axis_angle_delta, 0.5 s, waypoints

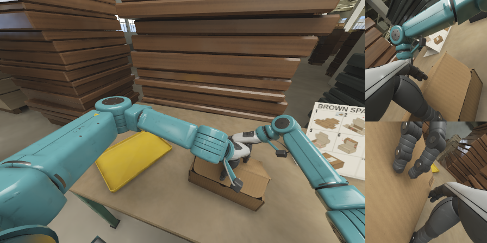R 591 -30 888, 0 10 -99, 1 99 10, 96, tips 15 -12 123, 21 109 123, 4 107 125. L 462 -28 958, 12 -10 -99, -83 53 -16, 96, tips 16 14 123, 21 -95 127, 4 -106 125. Base. Head 24 37. Camera 164 36 1335, 73 33 -59, 41 -91 0

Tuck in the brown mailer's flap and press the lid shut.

right position: -0.1 0.1 0.0; rotation: -0.03 -0.14 0.99 0.3; thumb: 0.0 0.0 0.1; index: 0.2 -0.2 0.0; middle: 0.0 -0.1 0.1
left position: 1.1 -0.3 -1.6; rotation: 0.54 0.66 -0.52 6.0; gripper: 8.3; thumb: -0.5 -1.0 0.2; index: 0.0 0.3 0.0; middle: 0.0 -0.1 0.0
base: 0.0 0.0 0.0
